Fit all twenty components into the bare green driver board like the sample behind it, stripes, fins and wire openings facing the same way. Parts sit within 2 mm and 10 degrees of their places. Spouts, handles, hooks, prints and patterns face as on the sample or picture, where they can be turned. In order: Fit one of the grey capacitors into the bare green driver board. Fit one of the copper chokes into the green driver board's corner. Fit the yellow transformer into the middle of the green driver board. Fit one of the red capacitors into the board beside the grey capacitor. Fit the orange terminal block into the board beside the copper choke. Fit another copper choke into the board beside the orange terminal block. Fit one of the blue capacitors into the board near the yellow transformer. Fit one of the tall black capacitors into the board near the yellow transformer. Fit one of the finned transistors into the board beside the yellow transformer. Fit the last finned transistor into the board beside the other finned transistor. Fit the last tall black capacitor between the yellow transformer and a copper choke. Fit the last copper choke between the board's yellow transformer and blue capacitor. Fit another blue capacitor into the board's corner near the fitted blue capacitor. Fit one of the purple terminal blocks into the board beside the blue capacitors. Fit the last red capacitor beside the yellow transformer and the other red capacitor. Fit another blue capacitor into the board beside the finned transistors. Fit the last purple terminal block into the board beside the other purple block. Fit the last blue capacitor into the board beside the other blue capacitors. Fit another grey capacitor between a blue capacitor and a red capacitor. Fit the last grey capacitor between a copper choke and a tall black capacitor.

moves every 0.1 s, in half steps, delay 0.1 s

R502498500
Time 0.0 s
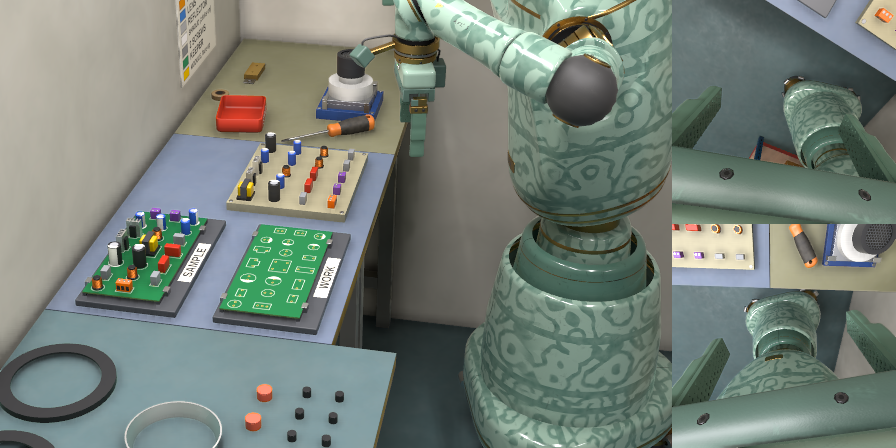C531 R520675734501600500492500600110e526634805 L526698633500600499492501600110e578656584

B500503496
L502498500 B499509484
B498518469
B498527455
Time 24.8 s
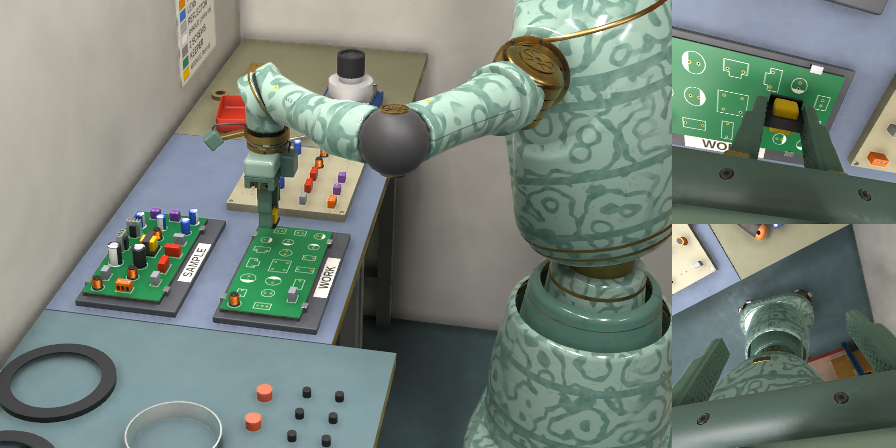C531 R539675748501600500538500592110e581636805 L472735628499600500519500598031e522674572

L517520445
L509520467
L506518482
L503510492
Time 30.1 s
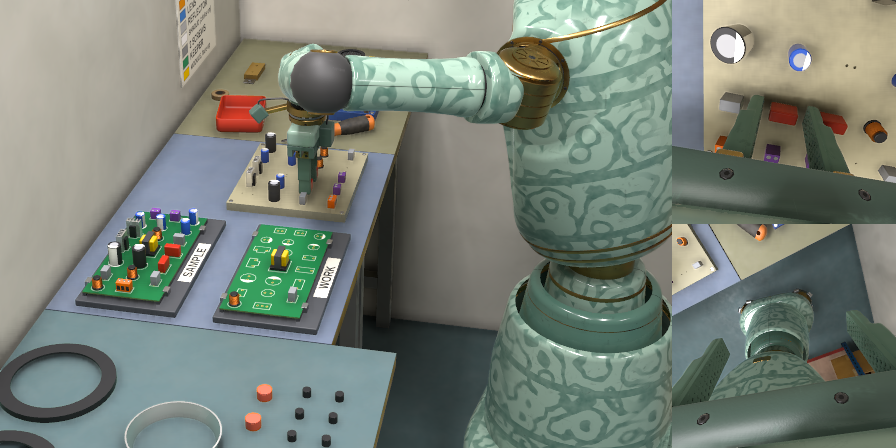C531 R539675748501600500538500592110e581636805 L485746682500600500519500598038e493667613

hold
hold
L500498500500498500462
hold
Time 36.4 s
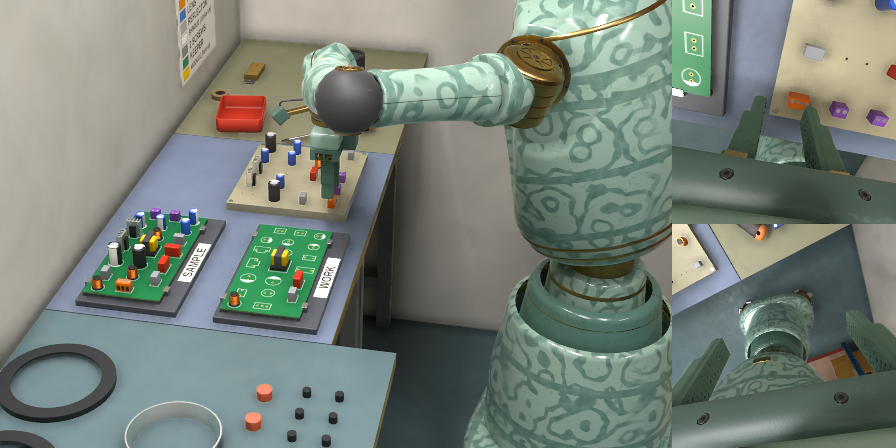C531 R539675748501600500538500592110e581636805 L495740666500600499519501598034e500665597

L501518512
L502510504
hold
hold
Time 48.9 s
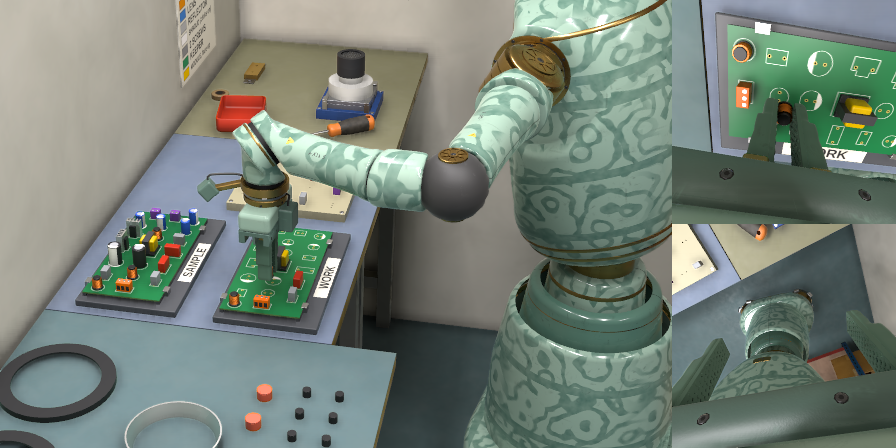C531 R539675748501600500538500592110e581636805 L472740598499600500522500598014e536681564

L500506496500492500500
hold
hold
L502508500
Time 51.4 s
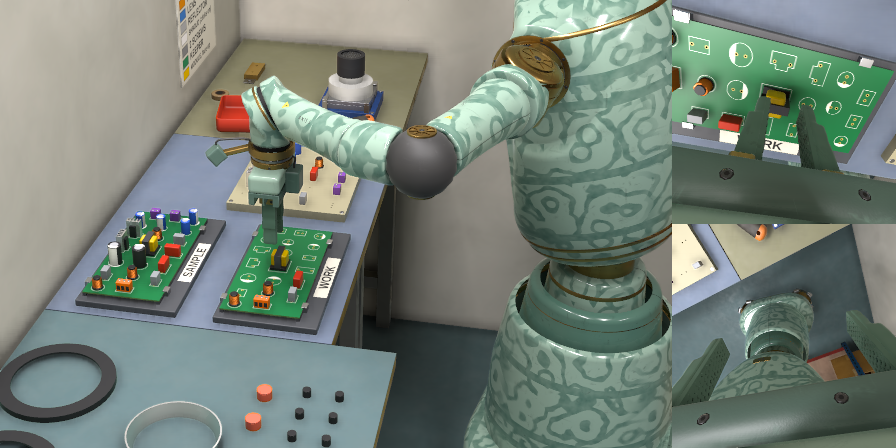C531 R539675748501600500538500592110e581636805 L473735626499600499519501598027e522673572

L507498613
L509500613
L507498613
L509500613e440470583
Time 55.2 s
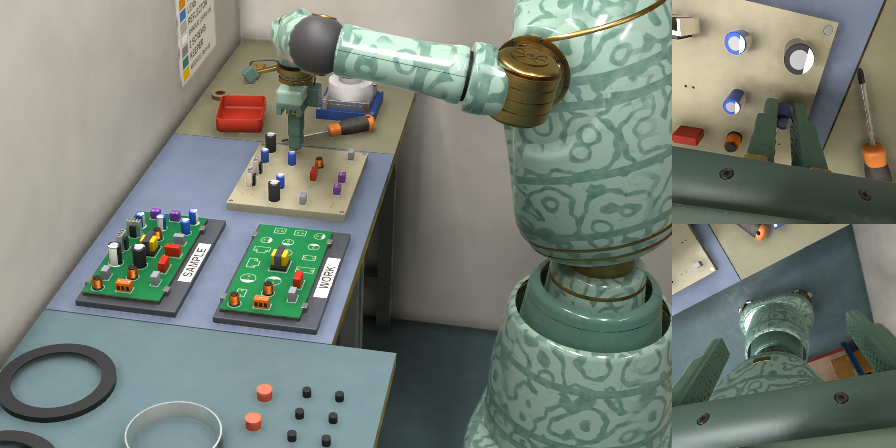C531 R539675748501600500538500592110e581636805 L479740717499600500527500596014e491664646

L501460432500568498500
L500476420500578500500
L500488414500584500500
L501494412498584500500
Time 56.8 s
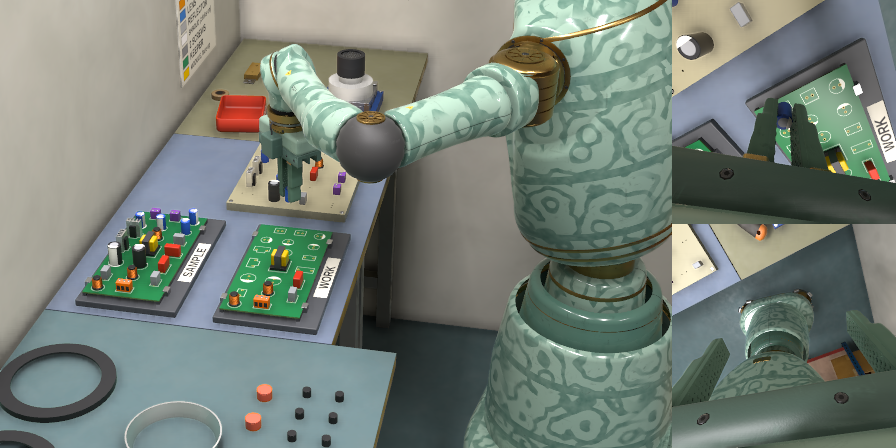C531 R539675748501600500538500592110e581636805 L478734645499600500547500412014e513678579

L501518452500584502500
L501518466500576502500
L502516482498558500500
L501512494500536500500
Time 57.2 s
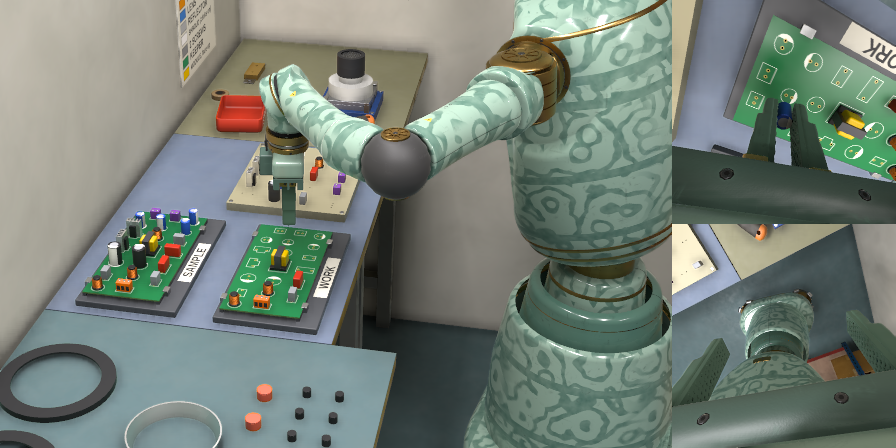C531 R539675748501600500538500592110e581636805 L479738636499600500492500400014e518679574

L500504498500516500500
L500500498
hold
hold
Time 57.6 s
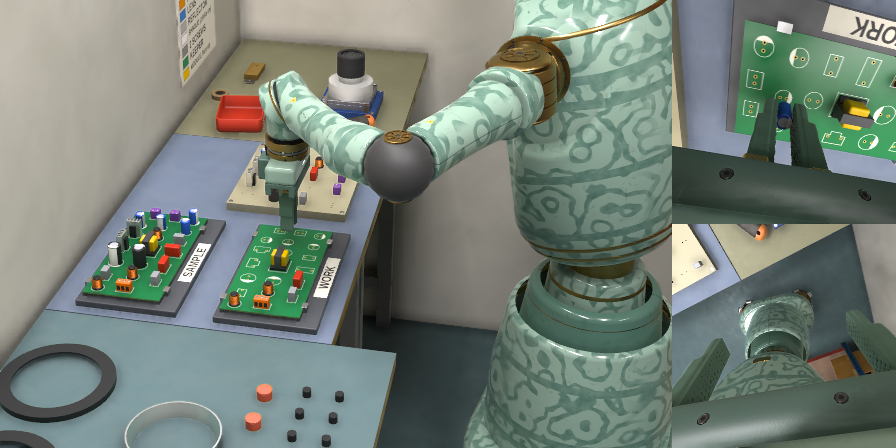C531 R539675748501600500538500592110e581636805 L478739635499600500481500402014e519680574

L500514500
L500528500
L500528500
L502518500
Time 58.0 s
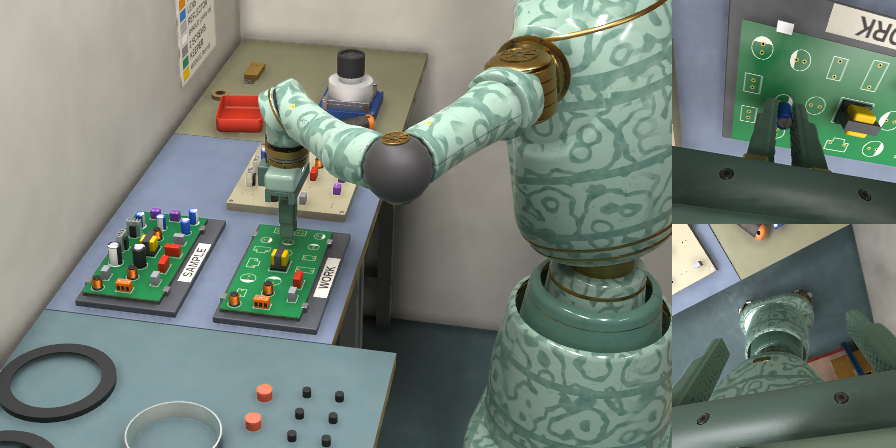C531 R539675748501600500538500592110e581636805 L478743635500600500481500402014e518681575

L502512500
L500510500
hold
hold
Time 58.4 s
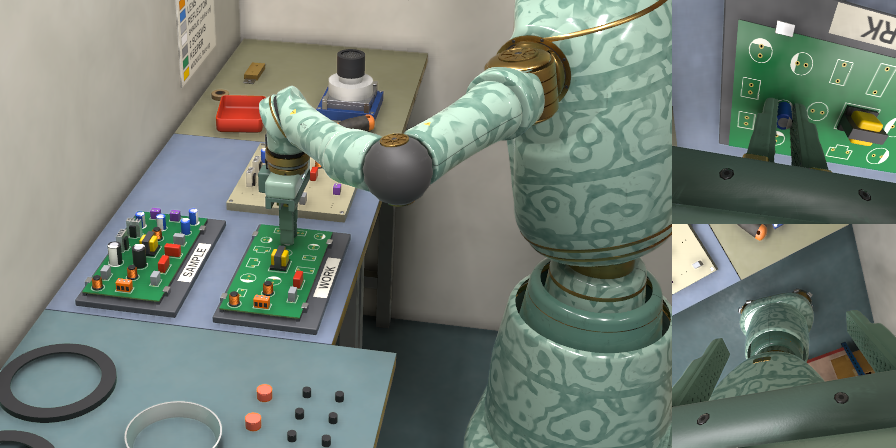C531 R539675748501600500538500592110e581636805 L478745635500600500480500402014e518681575

hold
L500502500500500500518
L500500500
L500498500
L502492500
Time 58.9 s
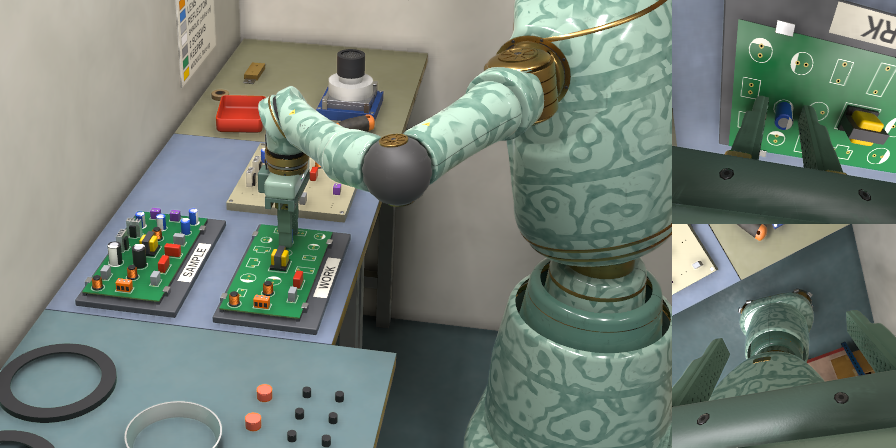C531 R539675748501600500538500592110e581636805 L478745635500600500480500402032e518681575

L502480500
L502466502
L498448516
L497440536e474482522
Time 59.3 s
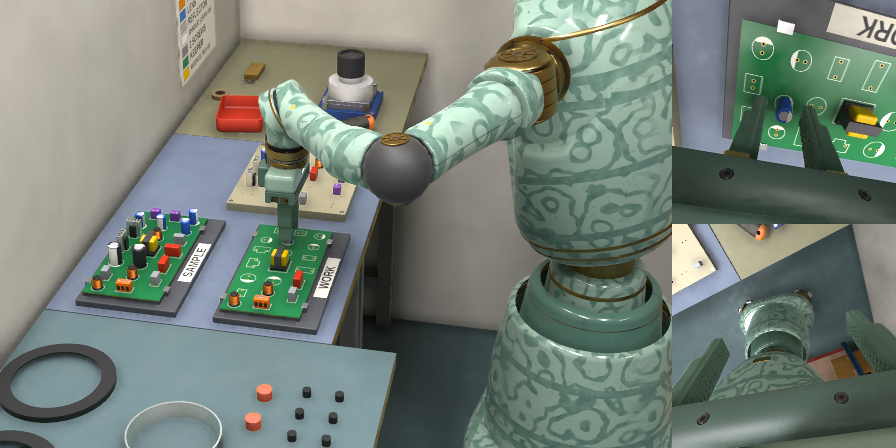C531 R539675748501600500538500592110e581636805 L478740636499600500481500402032e518680575

L492456564e454484542
L487480589e438492562
L486496599e435496574
L488498603
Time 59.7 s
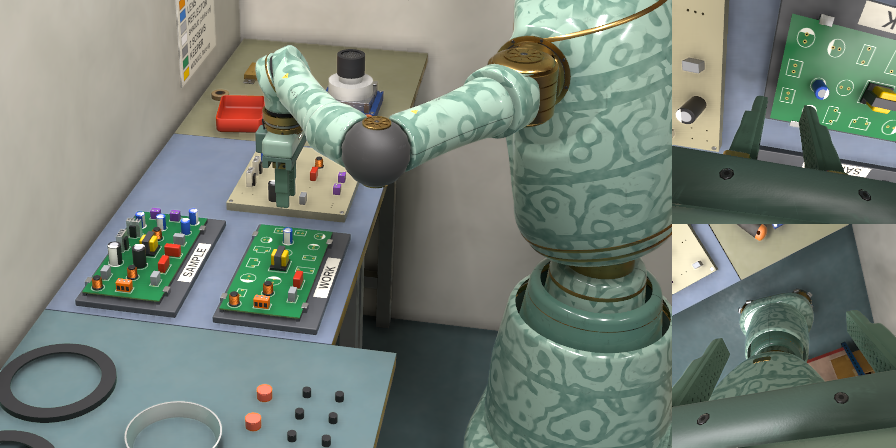C531 R539675748501600500538500592110e581636805 L476732651500600500480500402032e506677587

L488498601
L488500601
L488500601
L488500603502498500500
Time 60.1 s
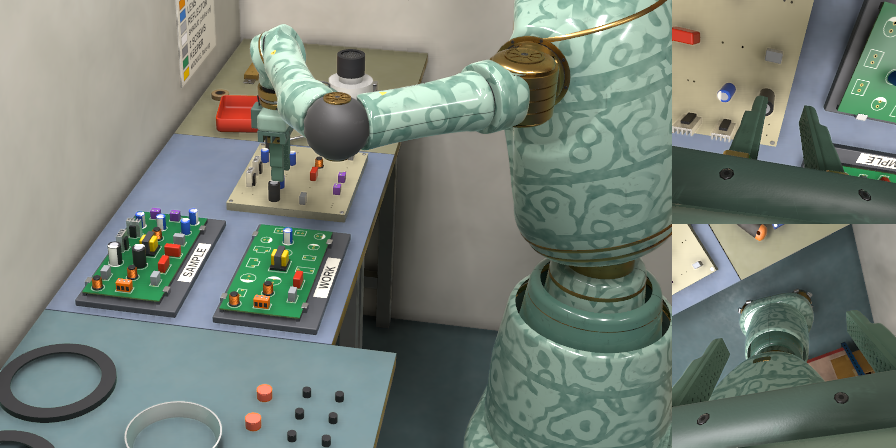C531 R539675748501600500538500592110e581636805 L473732673500600499480499402032e494677606

L488498603
L488498601
L486500601
L486504599
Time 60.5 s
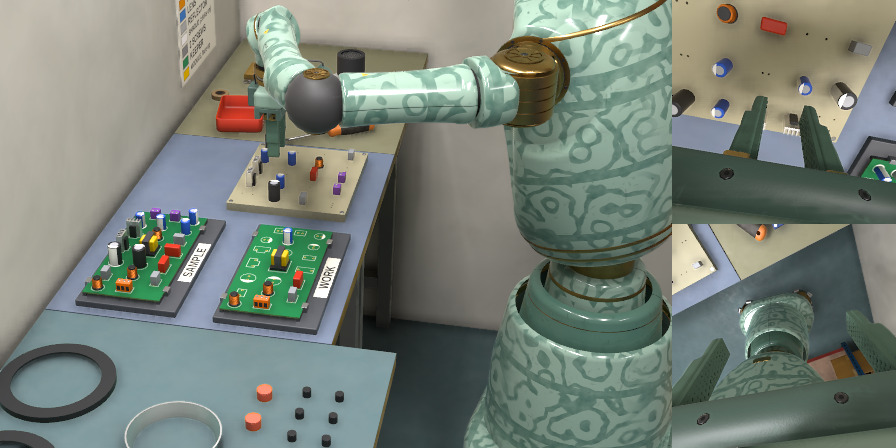C531 R539675748501600500538500592110e581636805 L471732695500600500481500402032e489677628

L489508593
L490510581
L492514566
L493520548
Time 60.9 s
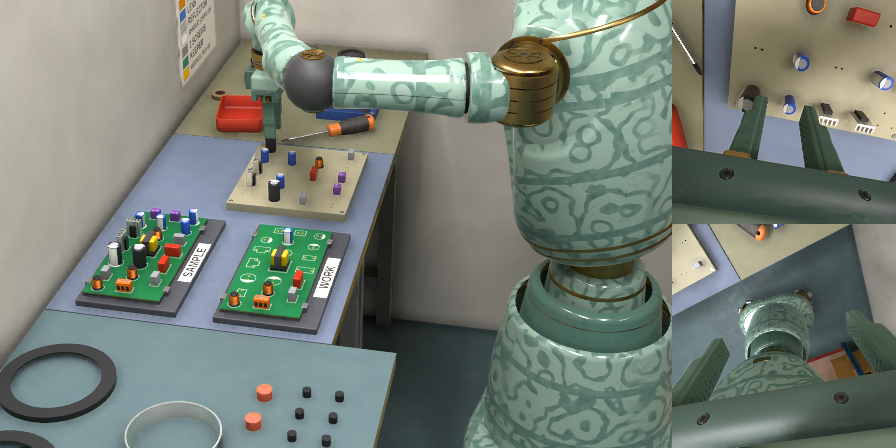C531 R539675748501600500538500592110e581636805 L468734714500600500481500402032e489679646

L495520528502498502500
L497518514
L498510504
hold
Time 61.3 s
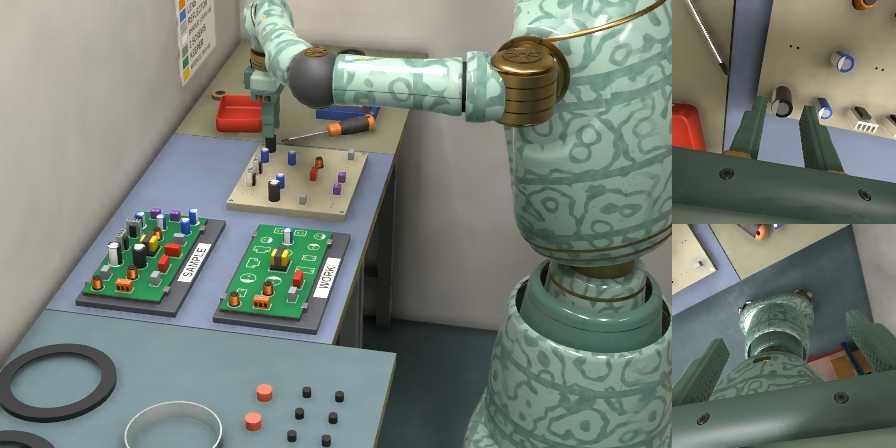C531 R539675748501600500538500592110e581636805 L467738720500600500482500402032e490681651

hold
hold
L502514500500502500500
L502528500500504500500
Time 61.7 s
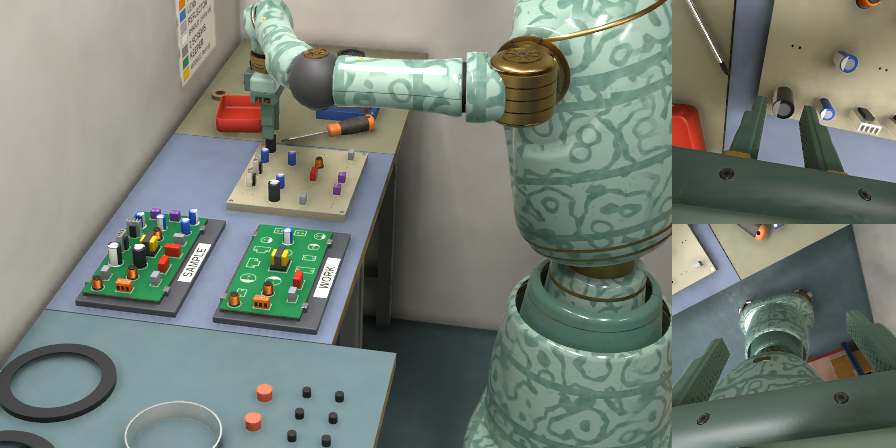C531 R539675748501600500538500592110e581636805 L467738720500600500482500402032e490682651

L500530500
L500522500
L502512500
hold
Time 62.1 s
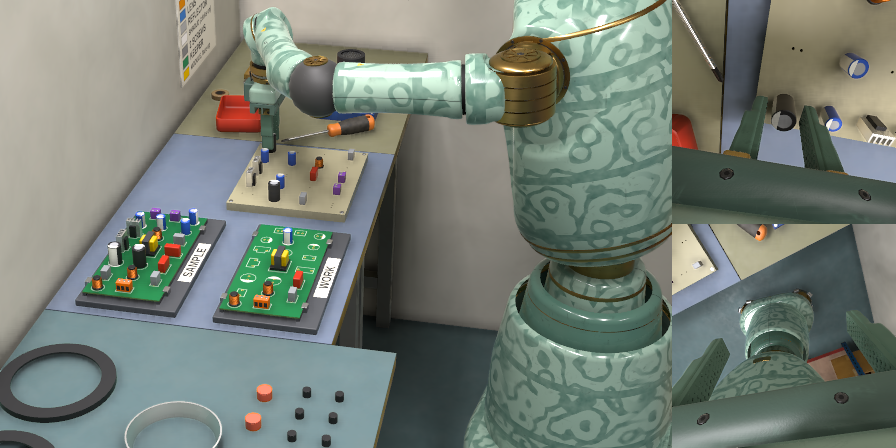C531 R539675748501600500538500592110e581636805 L467744720500600500481500402032e491685651

hold
L500498498500502500469
hold
hold
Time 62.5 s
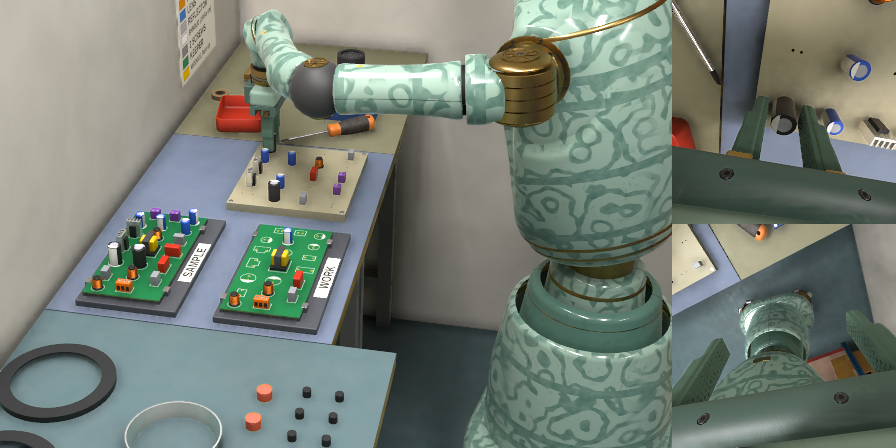C531 R539675748501600500538500592110e581636805 L467745720500600500480500402020e491685651

L502498500
L502496500
L502482500
L501466494500496500500
L499454468500478500500e491460465
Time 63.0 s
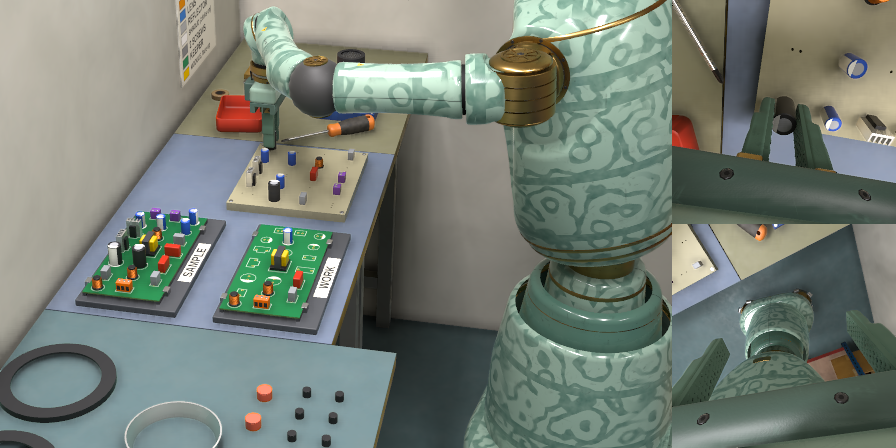C531 R539675748501600500538500592110e581636805 L467741720500600500481500402019e490683650

L498452436500458500500
L499462409500438500500
L498478393500424498500
L499490387500418498500
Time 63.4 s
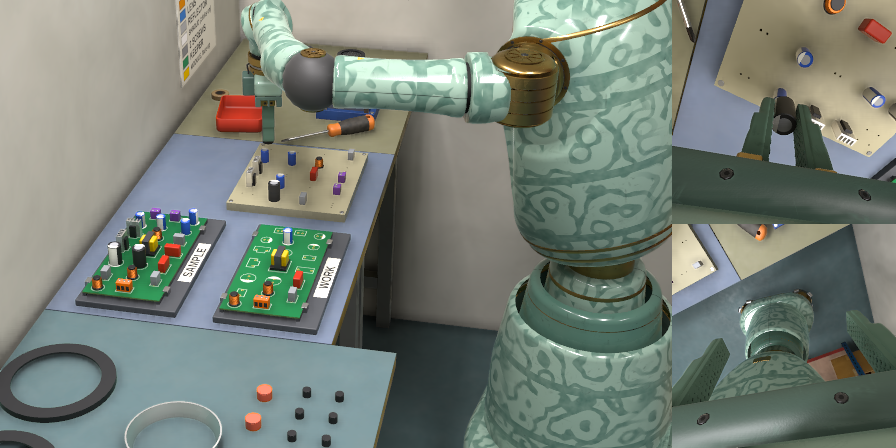C531 R539675748501600500538500592110e581636805 L466733702499600501523501403019e489675632

L497498385498416498500
L497500385498416498500
L497500383498414498500
L497500383498414498500
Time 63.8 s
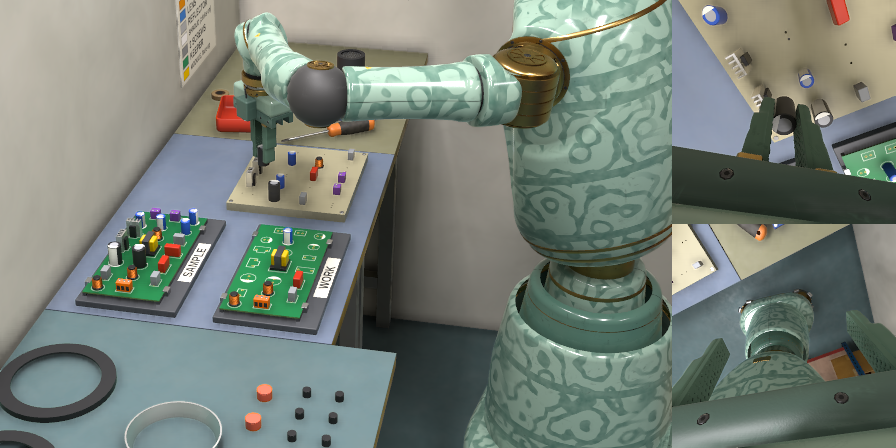C531 R539675748501600500538500592110e581636805 L466733678499600500575501434019e493672610

L497500383500416498500
L497500385500416500500
L497500385498416500500
L497498383498416500500
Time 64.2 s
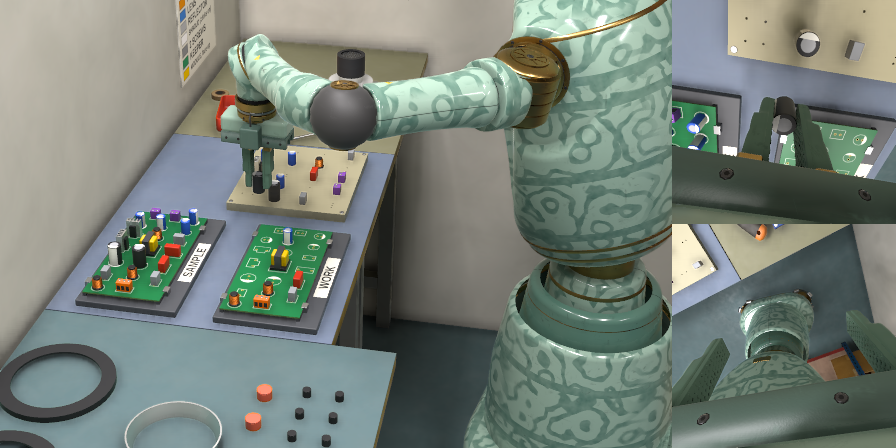C531 R539675748501600500538500592110e581636805 L465733654499600500600501491019e503671591

L497500383500416498500e557500429
L497500385500416498500
L497500387498416500500
L498502395498416500500
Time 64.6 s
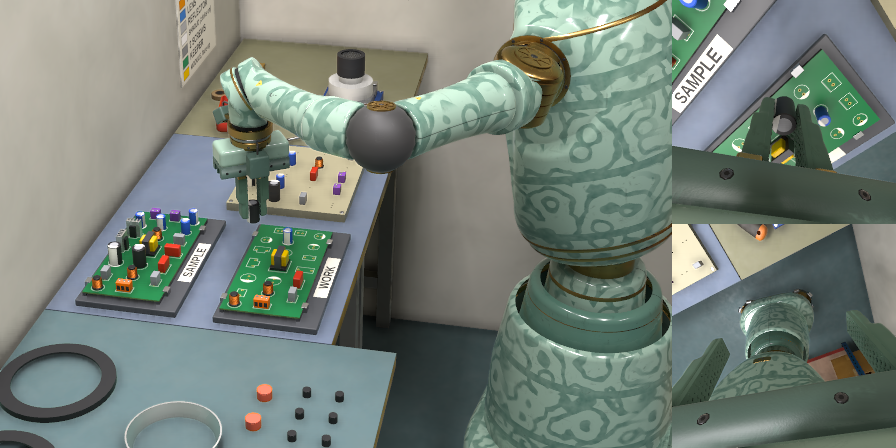C531 R539675748501600500538500592110e581636805 L464733629499600500586501551019e516672577

L497504405500416500500
L497506423500418500500
L498508440498420500500
L500510460498434500500
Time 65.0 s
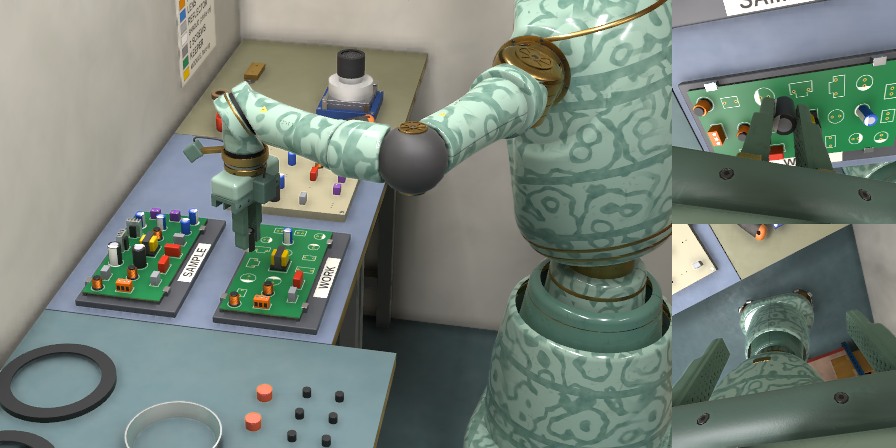C531 R539675748501600500538500592110e581636805 L463735612499600500541500591019e524675570

L500510476500452500500
L501506490500476500500
L502502496500492500500
hold
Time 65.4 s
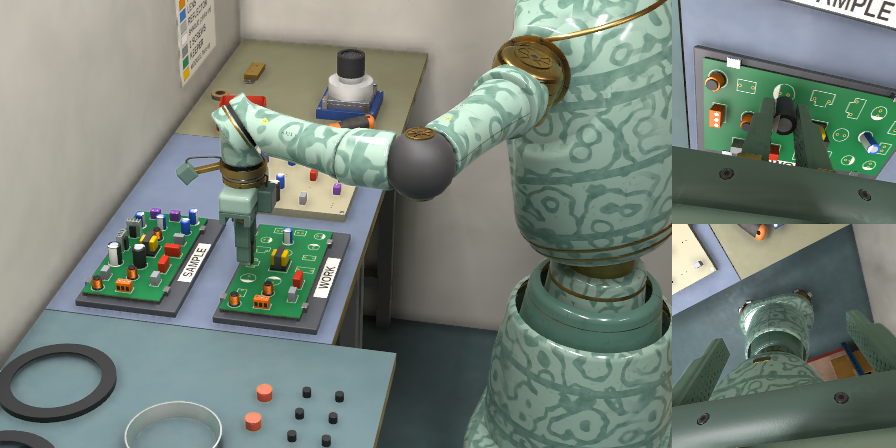C531 R539675748501600500538500592110e581636805 L463736608499600500519500598019e525676569

hold
L500518500
L500536502
L500534500
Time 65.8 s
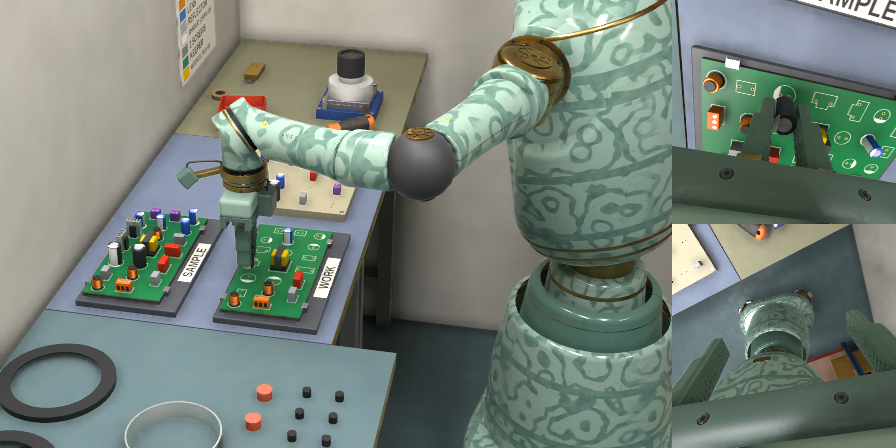C531 R539675748501600500538500592110e581636805 L463740608500600500519500598019e525677570

L502520500
L502512500
L502508500
L500504500
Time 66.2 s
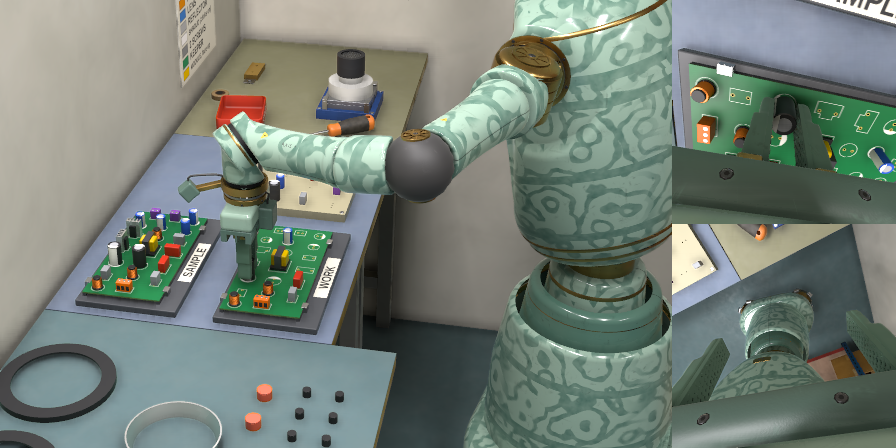C531 R539675748501600500538500592110e581636805 L464743608499600500519501598019e525677570

hold
hold
L500502500500500500515
L500500500
L500496500
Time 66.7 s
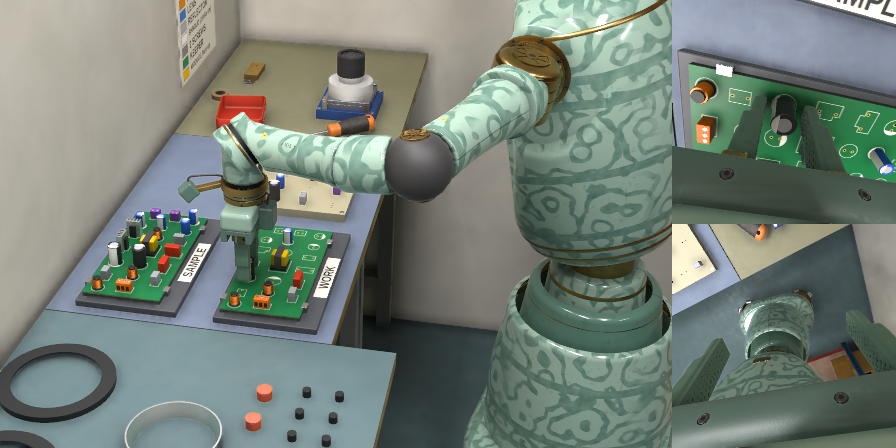C531 R539675748501600500538500592110e581636805 L463744608499600499519501598034e525677570

L502490500
L502480500
L500468502
L501446510
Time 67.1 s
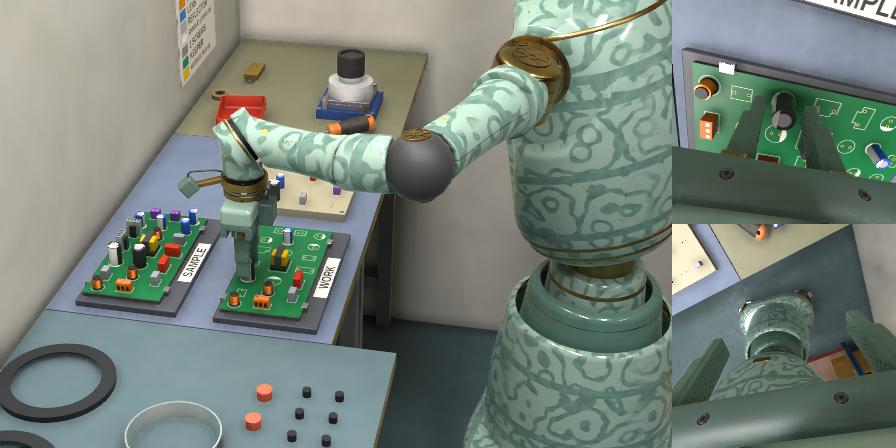C531 R539675748501600500538500592110e581636805 L463740609499600500519501598034e525677570

L500432524
L499446554
L496470584e455472532
L495490598
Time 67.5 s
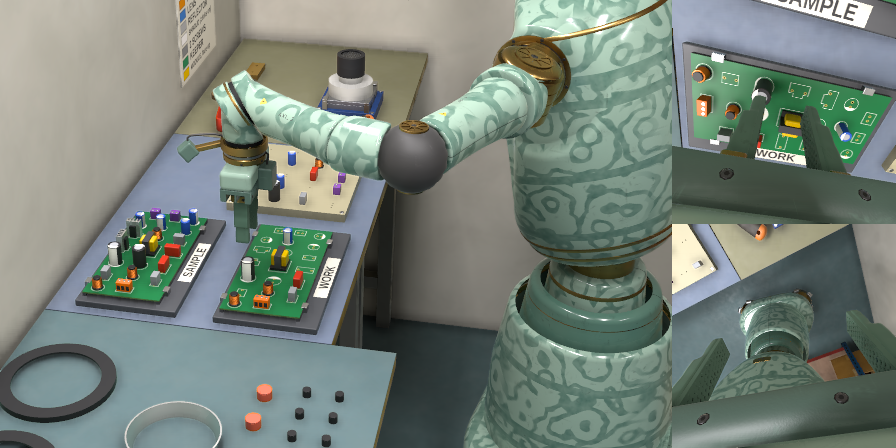C531 R539675748501600500539500592110e581636805 L463729620499600500519501598034e520673573

L494494600
L498500600
L496498600
L496500600
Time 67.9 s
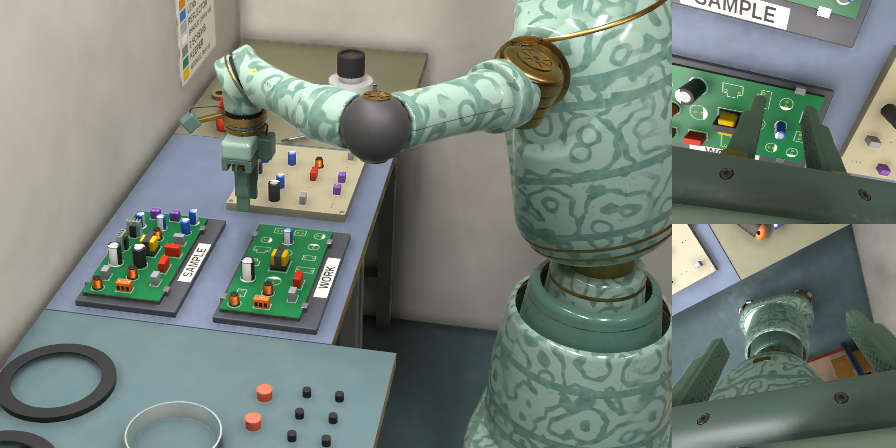C531 R539675748501600500538500592110e581636805 L462729641499600499519501598034e508668585

L496500600
L496498602
L496498600e460482577
L496498600e464482583
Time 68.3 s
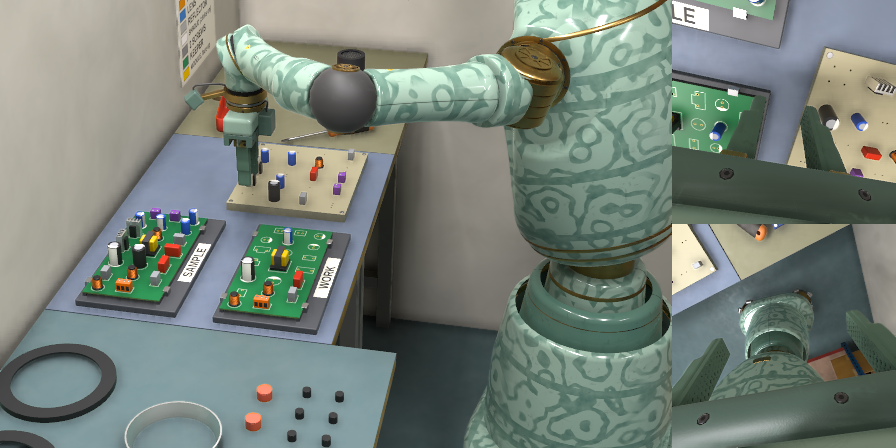C531 R539675748501600500538500592110e581636805 L461729663500600499519501598034e498664601

L497500598
L497512588502498500500
L497524574
L497536550
